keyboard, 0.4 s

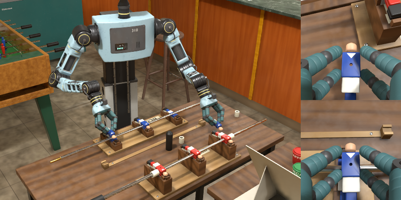R -191 971 1505, 43 70 -57, -80 0 -59, 21, tips 19 -19 131, 19 19 131, -19 19 131, -19 -19 131. L 331 983 1597, 39 73 -56, -88 13 -45, 22, tips 19 19 131, 19 -19 131, -19 -20 132, -19 21 132. Base. Camera 1922, 0 48 88, 100 0 0

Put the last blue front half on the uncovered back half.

L> a84 r19 w55 k1 q2 middle 0 1 -1 ring 0 -1 0
